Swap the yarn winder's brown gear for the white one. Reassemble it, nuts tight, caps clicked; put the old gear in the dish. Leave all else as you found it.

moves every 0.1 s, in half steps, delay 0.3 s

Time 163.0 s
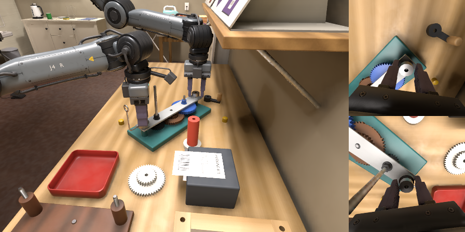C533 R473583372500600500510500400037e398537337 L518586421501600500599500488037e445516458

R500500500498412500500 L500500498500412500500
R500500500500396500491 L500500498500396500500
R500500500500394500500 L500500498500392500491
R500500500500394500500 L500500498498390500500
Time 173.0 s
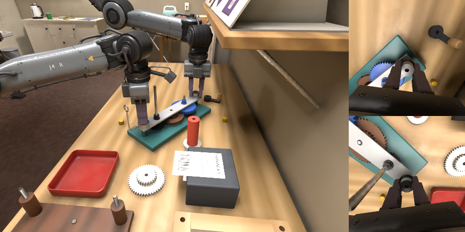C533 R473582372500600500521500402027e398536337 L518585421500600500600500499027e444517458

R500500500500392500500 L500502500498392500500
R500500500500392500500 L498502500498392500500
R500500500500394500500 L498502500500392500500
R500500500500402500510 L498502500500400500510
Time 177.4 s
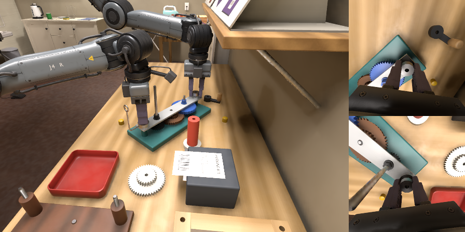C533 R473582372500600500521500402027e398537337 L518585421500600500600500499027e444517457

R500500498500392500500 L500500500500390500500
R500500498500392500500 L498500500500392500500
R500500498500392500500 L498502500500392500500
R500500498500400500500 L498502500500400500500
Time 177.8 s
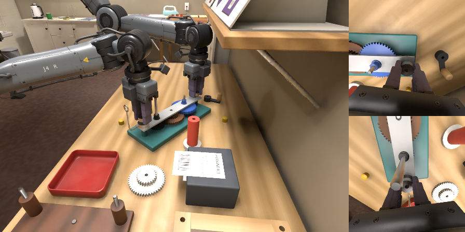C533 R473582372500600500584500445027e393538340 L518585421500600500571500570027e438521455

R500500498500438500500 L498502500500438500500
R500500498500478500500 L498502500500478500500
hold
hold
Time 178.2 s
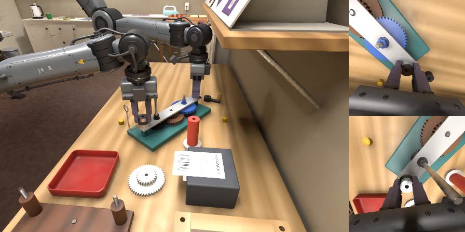C533 R473582372500600500599500512027e389539343 L518585421500600500510500600027e434524453

R500500498500504500510 L498500500500504500510
R500500498500516500500 L498500500500514500500
R500500498498552500500 L498500498500552500500
R500500498498590500500 L500500498500590500500
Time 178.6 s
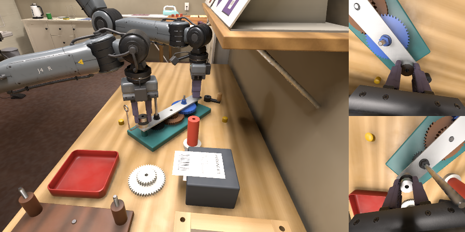C533 R473582372500600500598500521027e389539344 L518585421500600500500500600027e434524453

R500500500500608498500 L502500500500606500500
R500500502500610498500 L502498502500608500500
R500500500500608500500 L500500500500608500500
R500500500500608500500 L502498498500608500500e532476512
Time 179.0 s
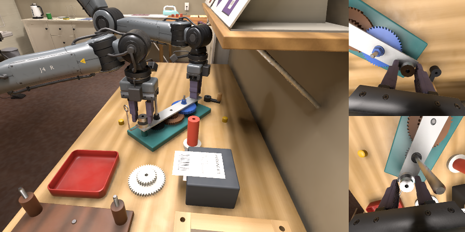C533 R473582372500600499599500483037e391539341 L517585421500600500538500593037e435524453

R500500500500608500500 L500500500500608500500
R500500500500600500483 L500500502500600500483
R500500500500558500500 L500500500500558502500
R500500500500514500500 L500500500500512502500
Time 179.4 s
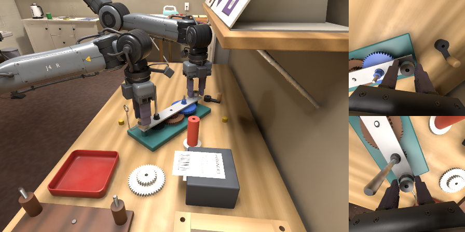C533 R473582372500600500544499410037e396537338 L518585421501600500597499524037e440520456

R500500500500494500500 L498500498498492500500
R500500498500490500500 L498500500500490500500
L500500498500494500500
R500500498500496500491 L500500498500496500500
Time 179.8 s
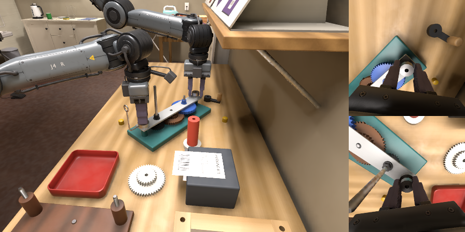C533 R473582372500600500511500401027e399536336 L518585421500600500599500490028e445516458

R500498498500496500500 L500498498500496500491
R500496498500490500500 L500496498500490500500
R500494498500454500500 L500494498500454500500
R500494498500414500500 L500494498500414500500
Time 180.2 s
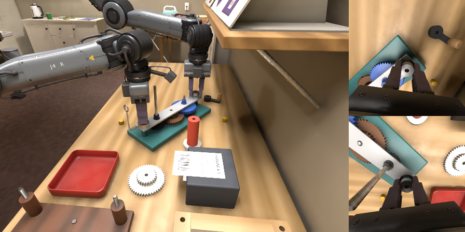C533 R473582372500600500515500401027e398536336 L518585421500600500600500494027e444517457

R500494498500396500500 L500494498500396500500
R500494498500394502500 L500494498500392500500
R500494498500394502500 L500494498500392500500
R500494498500392500500 L500494498500392500500
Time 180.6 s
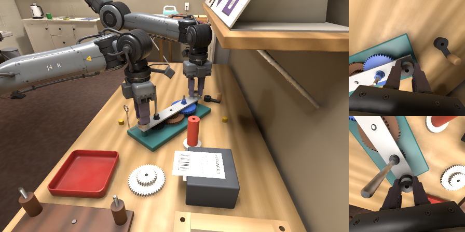C533 R473582372500600500556500417027e396537338 L518585421500600500593500537027e441519456

R500494498500392500500 L500496498500392500500
R500496500500400500500 L500496498500400500500
R500500500500438500500 L500496498500438498500
L500496498500478500500
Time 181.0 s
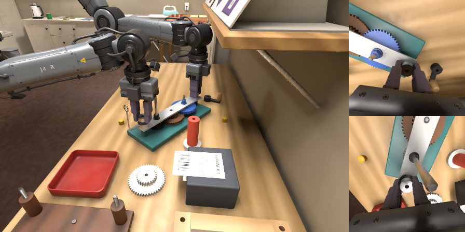C533 R473582372500600500599500484027e391538341 L518585421500600500537500593027e436523454

hold
hold
R500488500 L500498498500504500510
R498478500500498500500 L500500500500514500500
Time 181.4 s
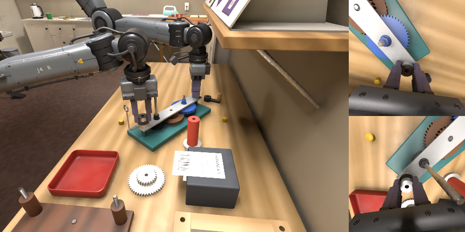C533 R473582372500600500598500521027e389539343 L518585421500600500500500600027e434524453

R482478502500492500500 L500500500500550500500
R458486506500486500500e468506490 L500500500500590500500
R432502507500480502500e442506484 L500500500500606500500
R414516505500476502500e426504477 L500500500500608500500
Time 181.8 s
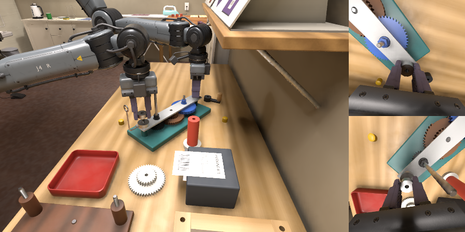C533 R472579372500600500597500523027e389539342 L518585421500600500510500599027e434524453

R408524499500474500500e416500471 L500502500500608500500
R410528491500474500500e414494471 L500500500500608500500
R432546485500476500500e424492485 L500500500500608500500
R456568482500482500500 L500500500500600500483
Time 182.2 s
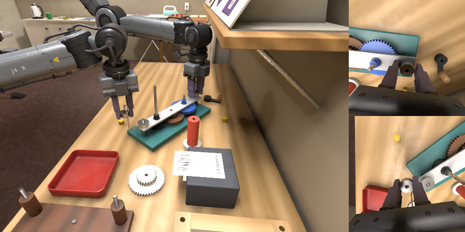C533 R456580373500600500592500538027e378540338 L518585421500600500579500561037e437522455

R478574488500490500500 L500498500500558502500
R492566494500494500500 L500498500500512502500
R500548498 L502500500500494500500
R500530500500500500513 L500502500500490500500
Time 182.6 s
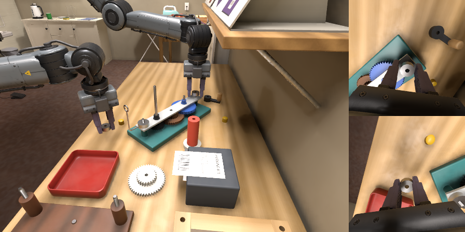C533 R444590370500600500586500551027e361538335 L517585421501600500600499495037e443518457

R500514500
L500500500500496500500
L500498500500496500500
L500496500500490500500
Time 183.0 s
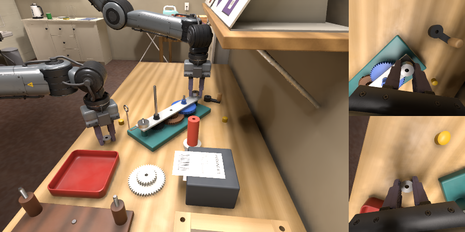C533 R443601370500600500584500554027e359538338 L518585421500600500600500493028e444517457

R500500500 L500496500500454500500
L500496500500414500500
L500496500500396500500
L500496500500394500500
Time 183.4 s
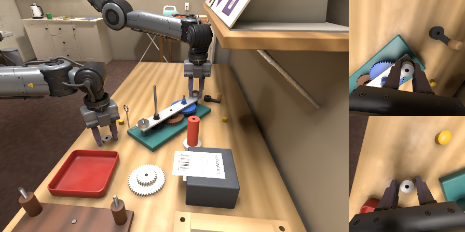C533 R443602369500600500584500554040e359538338 L518585421500600500600500497028e443518457

L500496500500394500500
L500496500500392500500
L500498498500394498500
L498500500500402498500
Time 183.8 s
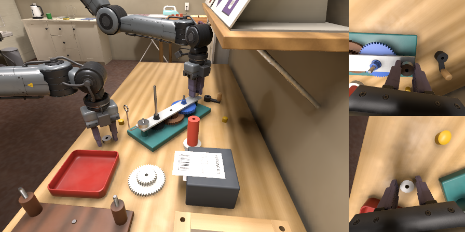C533 R443602369500600500584500554040e359538338 L518585421500600500578500563028e438522455

L498500500500440500492
hold
L502500500500498500500
hold
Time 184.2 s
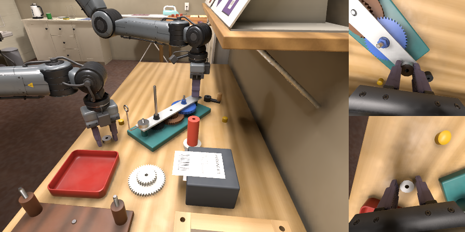C533 R443602370500600500584500554040e359538338 L517585421500600500503500600027e433525453

hold
hold
R502480500498494500500 L500488500
R502458502496486498516 L496478502
R508444514492468492500 L478478504
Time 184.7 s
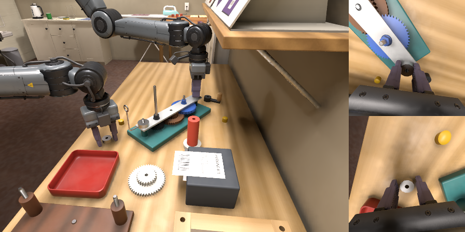C533 R443602370500600500584500554040e359538338 L518585421500600500499500600027e433525453

R510438528488450488500 L452486512
R514430542486444486500 L422500521
R518426552488442486500 L402514527
R520426560492442484500 L394524529
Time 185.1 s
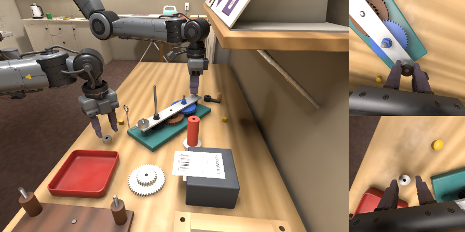C533 R444592372505600495573500568047e362538332 L514581422500600500500500600027e431526453

R521426566494442484500 L394528529
R523430566494442482500 L396532529
R523436564496442480500 L396534529
R518448560500442482500 L396536527
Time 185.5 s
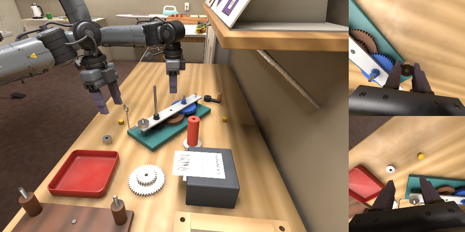C533 R448575384520598492536500593056e375537322 L493584427501600500500500600027e411536457

R514462552502444482500 L402540525
R510482536502454484500 L420544523
R508498518502466488500 L442544514
R504504506502480494500 L468536508
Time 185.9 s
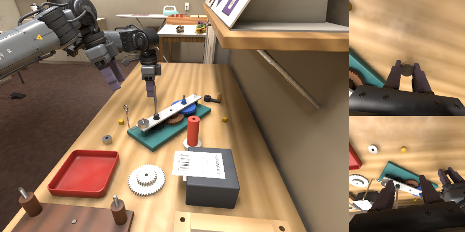C533 R452563396534594500498500600056e385537323 L472590433501600500500500600027e388540464

L490528504500500500513
L502516500
R500500500
hold
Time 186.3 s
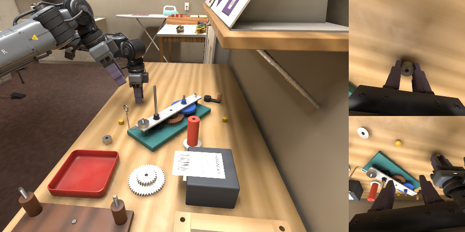C533 R453562401541591512471501596056e383537322 L459600436500600500500500600027e376539471

L500500500
hold
hold
hold
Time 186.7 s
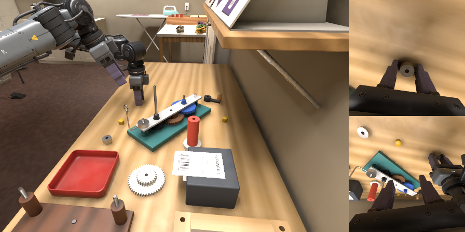C533 R454562401541591512471501596056e383537322 L459602436500600500500500600040e376539472

L496466500500492498500
L484432504500482492509e472494504
L456418514502468486500e448486542
L432418527504456484500
R498500502 L430446525504454482500
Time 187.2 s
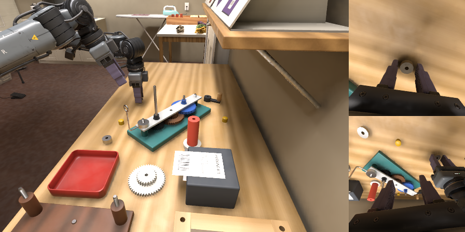C533 R454561401541591512471501596056e383537322 L458596436502600500495500600040e375539472

L448478518504458484500
L472496512504474492500
L490500504
hold
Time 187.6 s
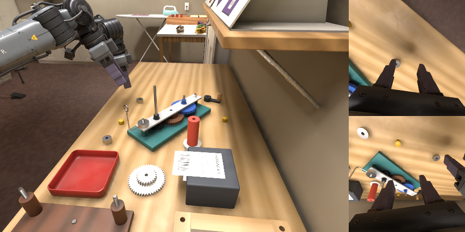C533 R453562401541591512471500596056e383536322 L445582441514599505465500594049e365535489

hold
hold
B505495500
B513485500
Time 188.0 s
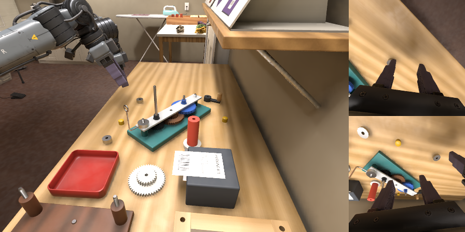C533 R453561401541591512471501596056e383536322 L443582442516598507458500591049e368532499

B522474500
B530465500
B536459500
L502500498 B539456500
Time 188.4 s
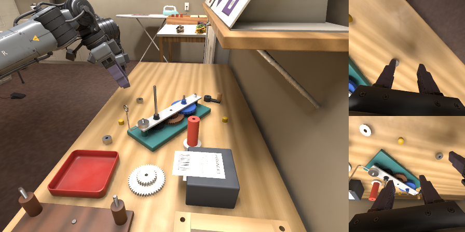C533 R455562399541591512471500596056e385536319 L445582439516598508458500591049e370532496

B539455500
B537457500
B533462500
B527470500
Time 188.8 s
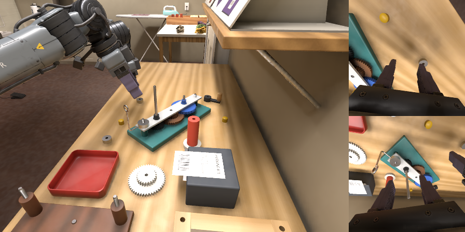C533 R471561377541591512471501596056e398536300 L460582417516598507458500591049e383532477

B519479500
B509489500
hold
hold
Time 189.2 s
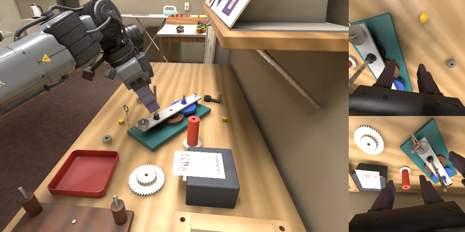C533 R483561359541591512471501596056e411536282 L473582400516598507458500591049e396532459

hold
hold
hold
hold
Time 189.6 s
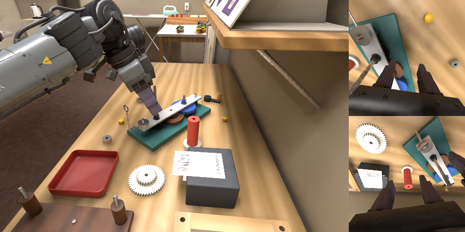C533 R484561358541591512471500596056e413536279 L474582399516598508458500591049e398532456

R498494482502490498500 L490484476500502500500
R496490460502480496500 L480470446500504500500
R493510438502478496500 L481472418
R497532428504478496500 L491480402
R495546434502478496500 L505496408
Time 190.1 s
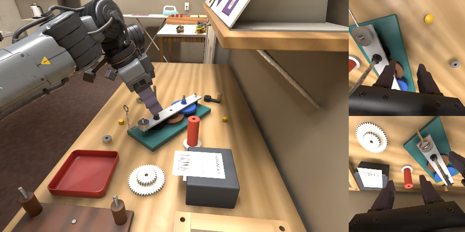C533 R484561358541590513470500595056e410537279 L473582398516598508458500591049e400532456

R494550452500482496500 L519512432498496502500
R498534474500488496500 L520514462498494500500
R500514490 L508506484
L502502498500500500500
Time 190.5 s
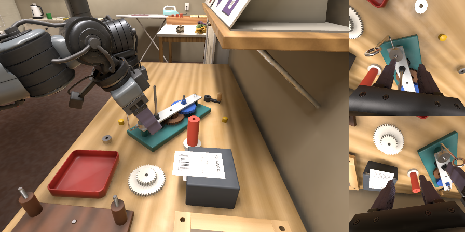C533 R483567343540589523452499588056e380536296 L471577378516598508460500591049e413537448

L500500500
hold
hold
hold
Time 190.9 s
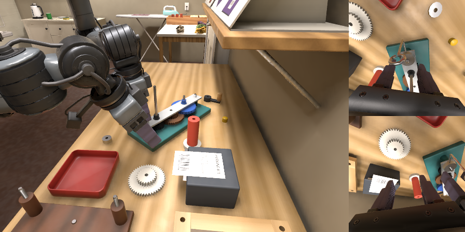C533 R482571339540588525447500585056e374534305 L474578372516598508457500590049e417538443

R498500500 L500500502
R498500502
hold
L500500500
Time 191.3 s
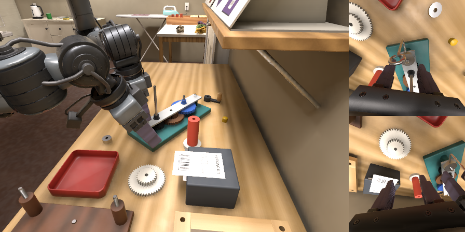C533 R482571339540588525447500585056e374534304 L474578373516598507457500590049e417538444

hold
R500500500 L498504500
L498518500
L500530498
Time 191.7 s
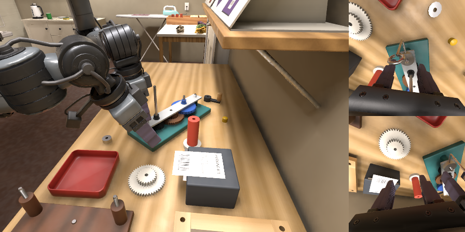C533 R482571339540588525447500585056e374534303 L473578373516598507457500590049e417538444

L500534498
L500530500500500500460
L500516502500500500460
L500504500500500500460
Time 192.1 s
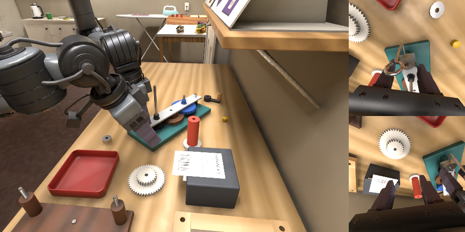C533 R482571339540588525447500585056e374534304 L473583372516598507457500590049e417538445

hold
L500500500500500500462
hold
L500496500
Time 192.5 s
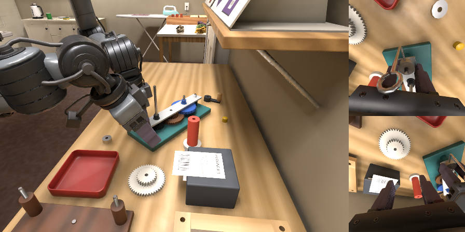C533 R482571339540588525447500585056e374534304 L473586373516598508457500590033e418537446

L500484500
L500470500
L500460500
L496458506500498500500
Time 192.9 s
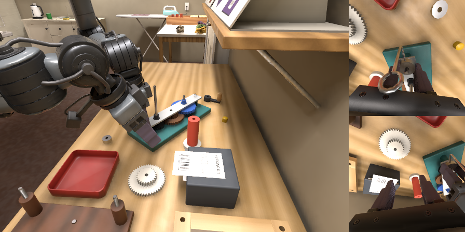C533 R482571339540588525447500585056e374534304 L473586373516598508457500590033e418537446

L490466522500492500500
R498498508500498500500 L482484544500486500500e466492526
R496490532500492502500 L475514574500482500500e452482554
R495488562498486502500 L471536594500480502500e445470576
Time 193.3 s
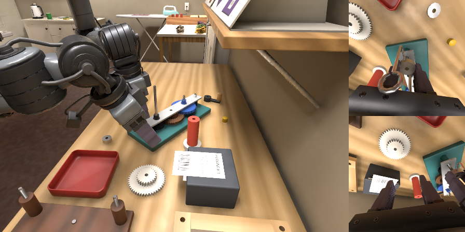C533 R482571339540588525447500585056e374534304 L473578373516598507457500590033e416538444

R495502596498482502500 L477540604500478500500e441462576
R491522610498480502500 L487540602500478500500e436460561
R487538616498480504500 L497544602500478500500e436464541
R487544608498482504500 L503550592502478498500e444474518
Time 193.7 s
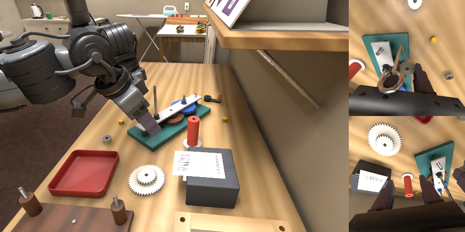C533 R481570350537589527441500581056e378536300 L467581391514599510444500583033e407534456

R491546584498484502500 L504562558502484498500e476488508
R494540556498486502500 L506564526500490500500
R496522526 L504548508
R498506510502496500500 L500528502500500500516
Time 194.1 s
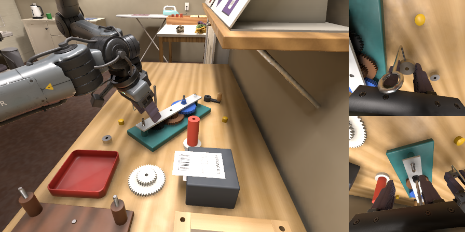C533 R479577371531590530431500573056e398539291 L466590410513599512432500573033e393526464

L498512498
hold
hold
hold
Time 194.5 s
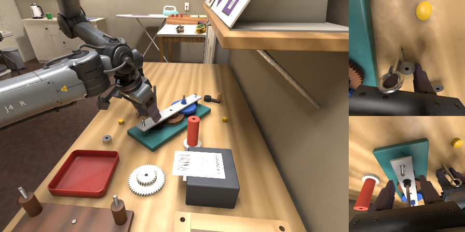C533 R478582378529591531427500568056e403539294 L467601414512598512429500570033e394526465

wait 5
L500500498
hold
hold
R500514498
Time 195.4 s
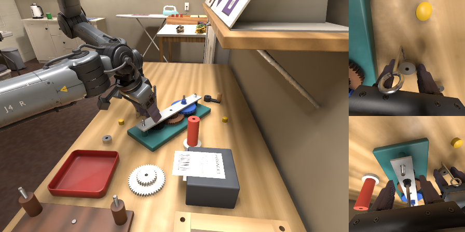C533 R478582378529591531426500568056e403540294 L467601413512598512429500570049e394526465

R500528498
R500532498
R500530500500500500460
R500518500500500500460
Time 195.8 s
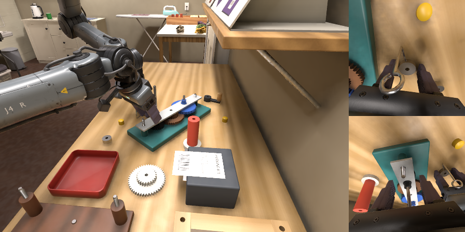C533 R478584378529591531426500568056e403539294 L467601413512598512429500570049e395526465

R500506500500500500460
hold
R500500500500500500460
R500498500500500500490
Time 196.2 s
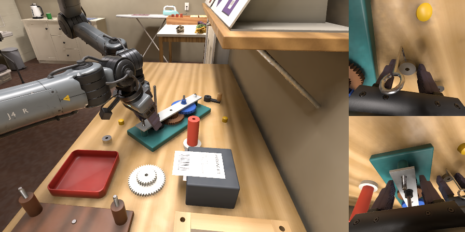C533 R478589378529591531427500568049e404539292 L467601413512598512429500570049e395526465

R500496500500500500490
R500486500500500500490
R500474500
R502466500
R502460500
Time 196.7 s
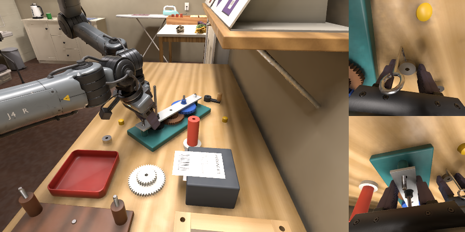C533 R478589378528591531427500568042e404539292 L467601413512598512429500570049e395526465

R500444502
R500426500 L502496500
R500416500 L502476500500502500500
R502416502 L504450500502508498487
